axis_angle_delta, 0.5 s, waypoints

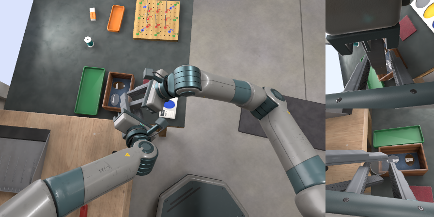R 678 -41 139, 39 60 -70, 65 -72 -25, 43. L 672 -42 144, 76 -23 -61, -65 -36 -67, 43. Camera 438 -23 875, 20 -13 -97, -56 -83 0

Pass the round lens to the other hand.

right position: 0.0 0.0 0.0; gripper: 3.9
left position: -0.1 0.0 0.0; rotation: 0.35 0.56 -0.75 0.1; gripper: 6.4
